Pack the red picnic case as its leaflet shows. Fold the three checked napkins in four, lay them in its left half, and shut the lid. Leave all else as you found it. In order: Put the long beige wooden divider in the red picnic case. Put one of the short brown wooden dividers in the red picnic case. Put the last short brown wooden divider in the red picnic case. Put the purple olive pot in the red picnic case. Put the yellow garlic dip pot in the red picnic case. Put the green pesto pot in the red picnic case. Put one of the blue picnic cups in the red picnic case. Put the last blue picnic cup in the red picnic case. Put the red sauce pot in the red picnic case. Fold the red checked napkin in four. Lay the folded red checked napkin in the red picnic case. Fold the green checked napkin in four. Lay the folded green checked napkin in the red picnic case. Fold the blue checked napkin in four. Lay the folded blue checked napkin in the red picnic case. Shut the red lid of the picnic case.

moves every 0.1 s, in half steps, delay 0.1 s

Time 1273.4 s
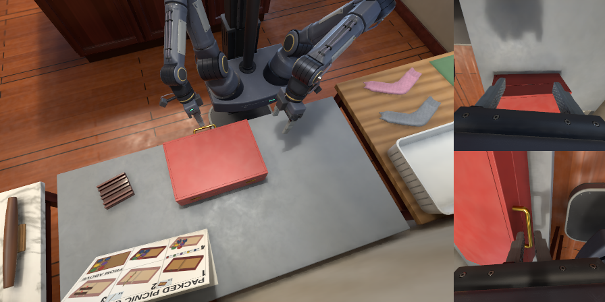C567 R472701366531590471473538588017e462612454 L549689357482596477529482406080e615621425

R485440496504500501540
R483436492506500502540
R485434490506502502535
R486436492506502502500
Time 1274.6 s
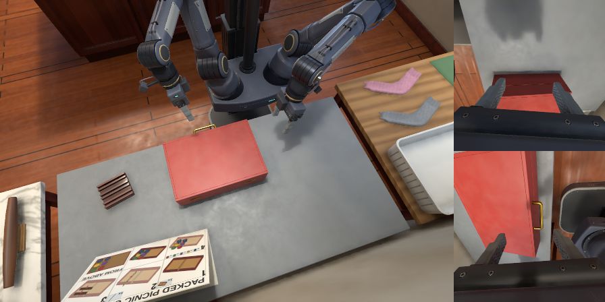C567 R466675363529593478473530591080e463612453 L549689357482596477529482406080e615621425

hold
hold
hold
hold
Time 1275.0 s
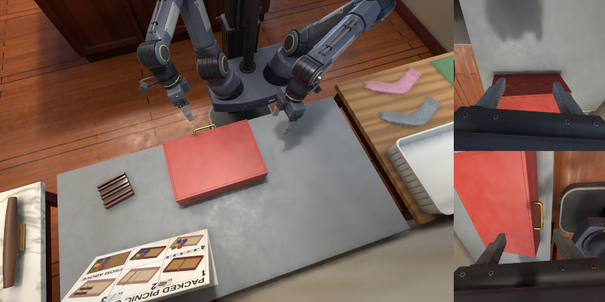C567 R466675363529593478473530591080e463612453 L549689357482596477529482406080e615621425

hold
hold
hold
hold
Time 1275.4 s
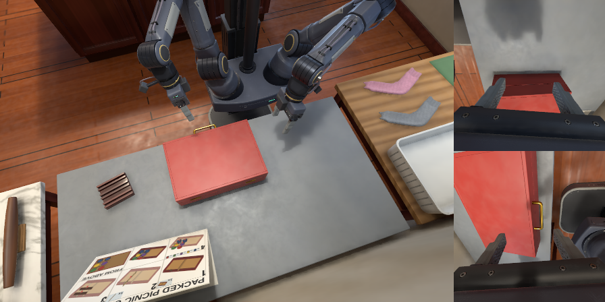C567 R466675363529593478473530591080e463612453 L549689357482596477529482406080e615621425

done
